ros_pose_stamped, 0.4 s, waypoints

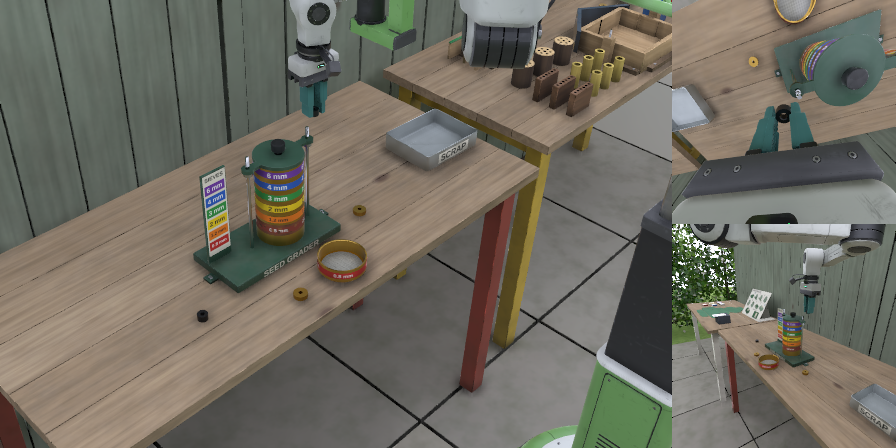R 725 49 286, 0 0 -100, 12 99 0, 21. Base. Camera -409 1129 1201, 55 -56 -62, -71 -71 1
pose: {position: {x: 0.7251, y: 0.0491, z: 0.2857}, orientation: {x: -0.058, y: -0.998, z: -0.001, w: 0.000}}
gripper: {position: 0.0207}
base: {forward: 0.0000, left: 0.0000, turn_left: 0.000}

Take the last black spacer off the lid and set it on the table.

pose: {position: {x: 0.7484, y: -0.0180, z: 0.1416}, orientation: {x: -0.114, y: -0.993, z: 0.000, w: 0.003}}
gripper: {position: 0.0097}
base: {forward: 0.0003, left: -0.0002, turn_left: 0.000}
